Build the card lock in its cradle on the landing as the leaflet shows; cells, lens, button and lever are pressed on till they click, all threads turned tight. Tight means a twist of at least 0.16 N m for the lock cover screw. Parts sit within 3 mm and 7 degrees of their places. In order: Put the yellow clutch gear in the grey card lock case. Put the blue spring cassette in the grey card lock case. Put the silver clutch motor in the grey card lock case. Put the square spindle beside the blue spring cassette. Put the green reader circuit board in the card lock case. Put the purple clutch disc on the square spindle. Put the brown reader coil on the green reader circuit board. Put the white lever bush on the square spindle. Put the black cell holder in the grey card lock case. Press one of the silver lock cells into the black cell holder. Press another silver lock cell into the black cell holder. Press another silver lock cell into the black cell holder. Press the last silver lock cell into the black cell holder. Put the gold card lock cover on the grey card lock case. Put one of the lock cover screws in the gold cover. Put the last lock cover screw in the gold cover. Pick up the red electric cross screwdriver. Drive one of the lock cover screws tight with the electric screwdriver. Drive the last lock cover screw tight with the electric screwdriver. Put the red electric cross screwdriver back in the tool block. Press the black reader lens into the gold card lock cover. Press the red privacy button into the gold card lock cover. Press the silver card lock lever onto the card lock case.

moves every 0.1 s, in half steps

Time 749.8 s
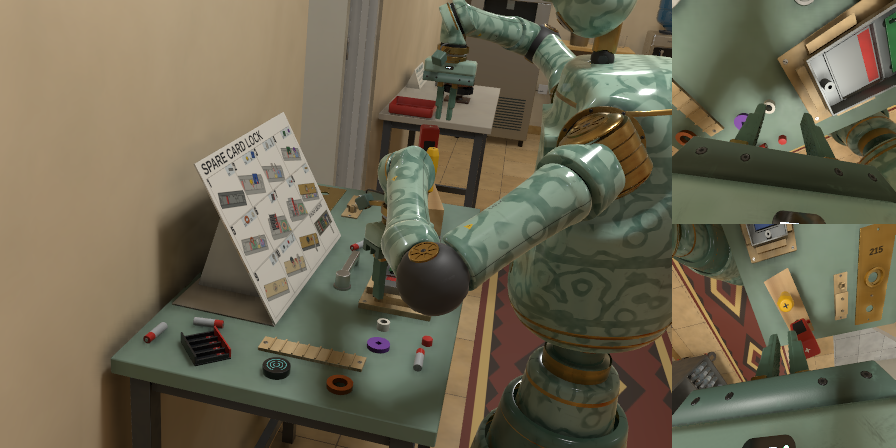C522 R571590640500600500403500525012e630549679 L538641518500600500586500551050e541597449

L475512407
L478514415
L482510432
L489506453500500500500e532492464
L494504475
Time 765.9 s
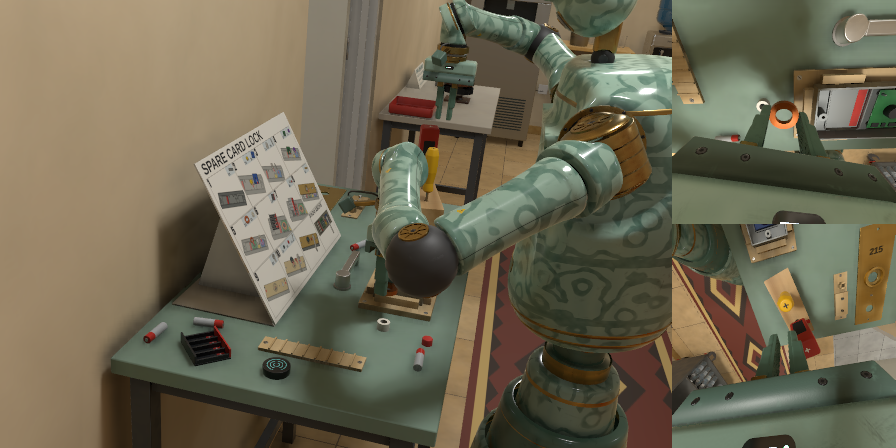C522 R571590640500600500403500525012e630549679 L537641527500600500550500587036e537593452

L536498595500500500500e464514601
L534498596e472512604
L534500596e480506604
L536500595e487504601
L535500592e494504597
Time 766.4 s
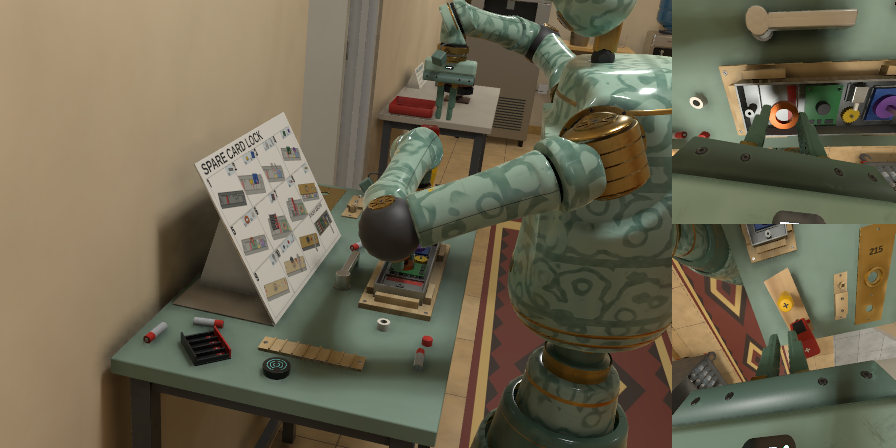C522 R571590640500600500403500525012e630549679 L547641553500600499550501587036e530595481

L528506577e504508581
L522510560e510512560
L515512537
L506512517
L502506506
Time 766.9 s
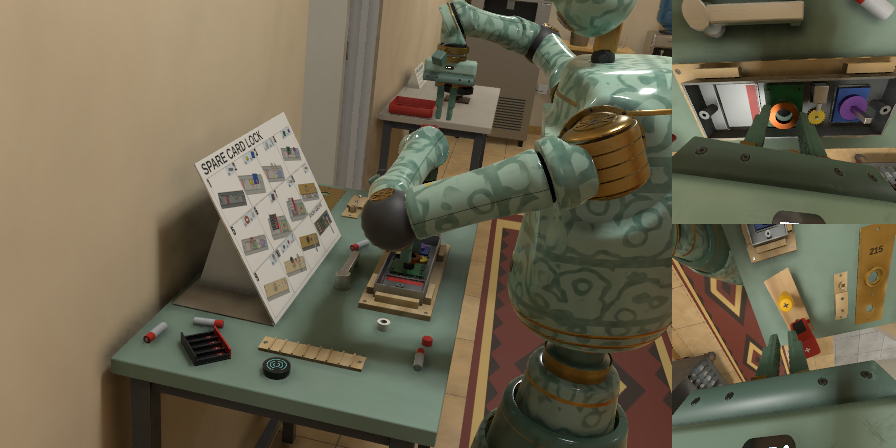C522 R571590640500600500403500525012e630549679 L551644565500600500550500587036e531597496

hold
hold
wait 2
L499500498
L499504498
L500506500
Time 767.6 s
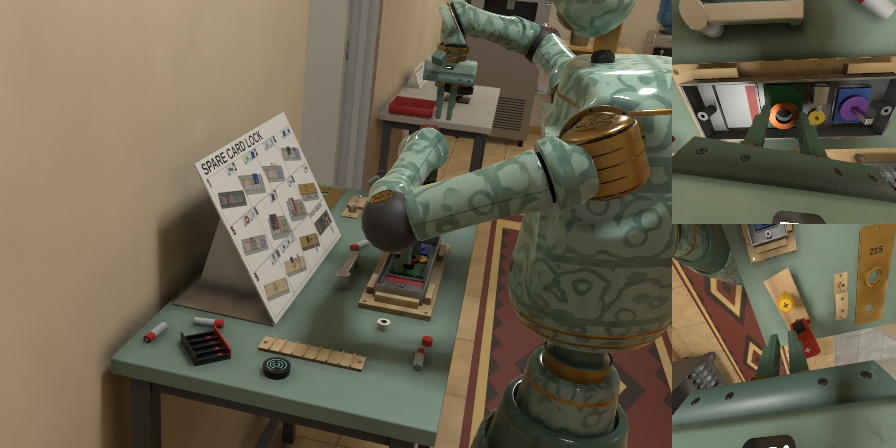C522 R571590640500600500403500525012e630549679 L551644565500600500550500587036e531598496

L500506500
hold
L499502498
L499502498
L502502499
